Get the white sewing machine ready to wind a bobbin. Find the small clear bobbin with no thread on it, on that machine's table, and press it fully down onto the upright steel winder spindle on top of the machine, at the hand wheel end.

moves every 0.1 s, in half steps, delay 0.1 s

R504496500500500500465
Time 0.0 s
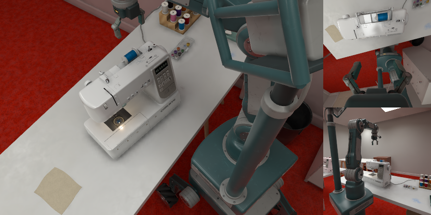C558 R470646405499600501576500565070

R508502506500496500500
R516510513499490502500
R532522528499478502500
R547536543501466503500
R557550556500456504500
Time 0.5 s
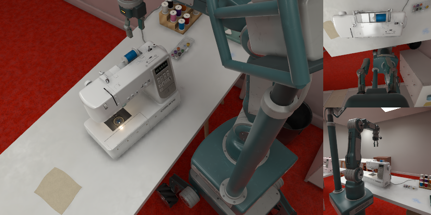C558 R474650409499600500568501573034

R564556561500452504500
R568558565501452503500
R568558565501452503500
R567562564500450504500
R565566562500450504500
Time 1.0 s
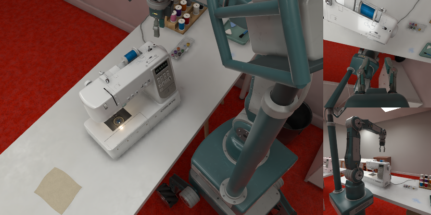C558 R491666426496600499530502595035

R562570560501450503500
R557576556501450503500
R551586549501450503500
R545592542501450503500
R536596534500450504500
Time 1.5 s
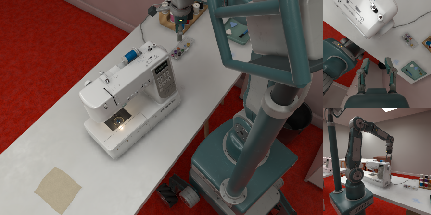C558 R506687441494600496484503599035

R528600527500450504500
R520604519503452503500
R514608512503452503500
R509608504501456503500
R501608498501462503500
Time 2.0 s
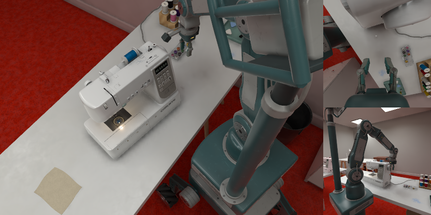C558 R511716447493600494442501582035

R496608494501474503500
R495608491501486503500
R494602489
R493592491
R497574492
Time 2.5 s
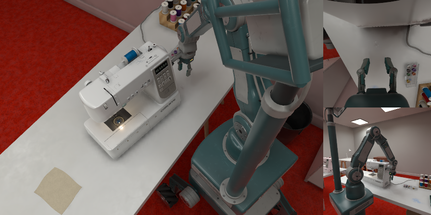C558 R510746445492599492429500571035

R498556495
R500536496
R499518497
R501504498
hold
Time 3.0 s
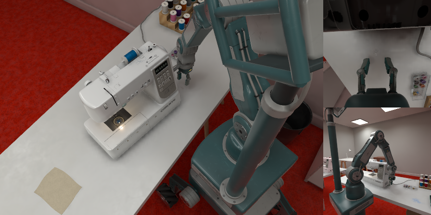C558 R509758444492599493430500571035

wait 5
R503496499
R503494499
hold
hold
R501498498
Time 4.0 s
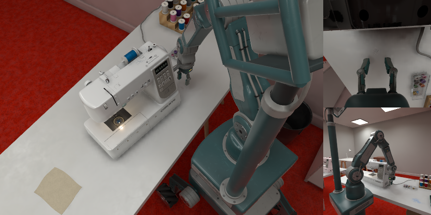C558 R509757444492599493430500571035

R500506496
R499518493
R499532493
R497540490
R497536492
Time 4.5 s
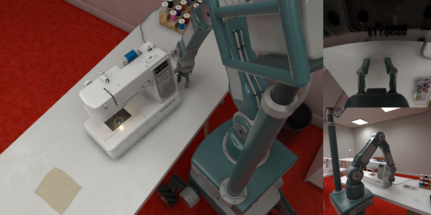C558 R508763443492599493430500571035

R500526496
R501514498
hold
R501498498
R501498498500500500465
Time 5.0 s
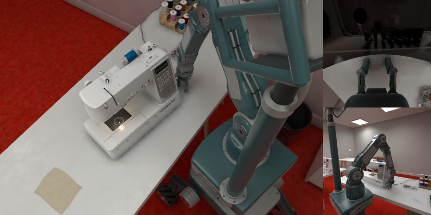C558 R508768442492599493430500571035

hold
R503498499
hold
hold
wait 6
R506488500
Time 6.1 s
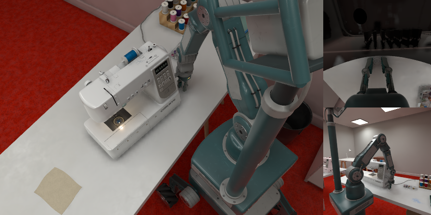C558 R508768442492599493429499571018

R509472504
R511446509
R513426512
R513408512
R513398512
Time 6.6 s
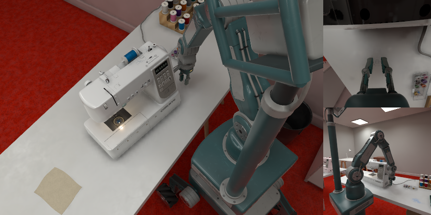C558 R510756444492599493430500571018

R511392509
R510392508
R508392508
R508392508
R507390505
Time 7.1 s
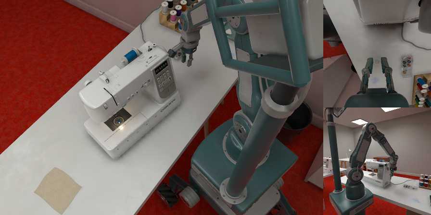C558 R512727447492599493430499571018

R505392504
R500392500
R494392493
R480398481
R466406471
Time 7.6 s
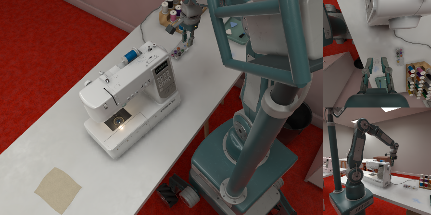C558 R512698446492599493430500571018

R451422456
R439442444
R432466440
R434484440
R445494449
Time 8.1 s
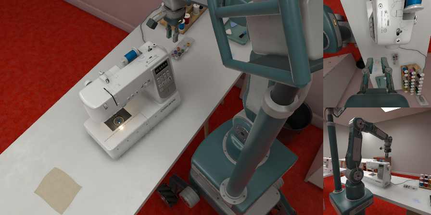C558 R497683433493599493430500571018

R460500462
R475502477
R486500488
hold
R501498498
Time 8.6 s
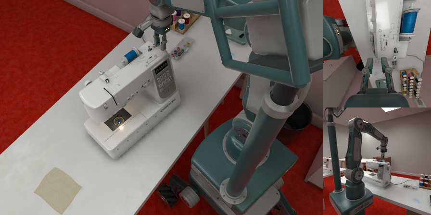C558 R488683426492599493430500571018

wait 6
R504496502
hold
hold
R503498499
hold
hold
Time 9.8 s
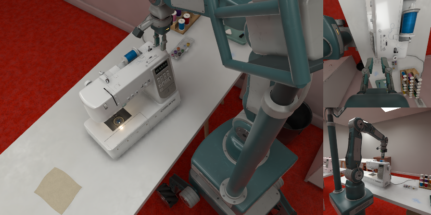C558 R488683426492599493430500571018

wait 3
R494498508
R482502518
R468506530
R458508539
R461512536
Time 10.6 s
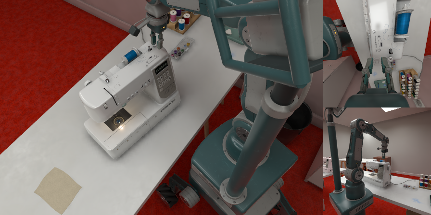C558 R484684429492599493430500571018

R472514525
R486508514
R495502507
hold
hold
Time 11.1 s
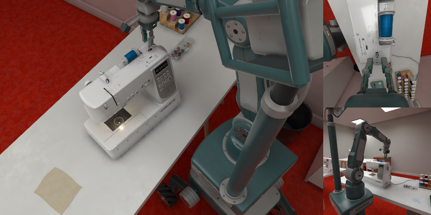C558 R477687436492599493430500571018

hold
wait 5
R503500499
R505504498
R505506498
R504506500
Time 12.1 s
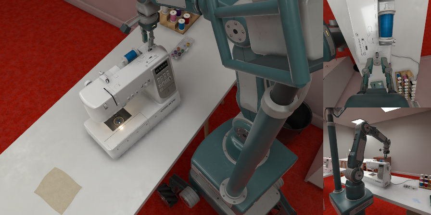C558 R477688436492599493430500571018

R503506499
R503506499
R503506499
R503506499
R503504499
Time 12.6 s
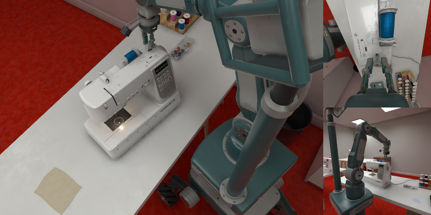C558 R477691435492599493430500571018

R503502499
R503502499
R503502499
R503504499
R503506499
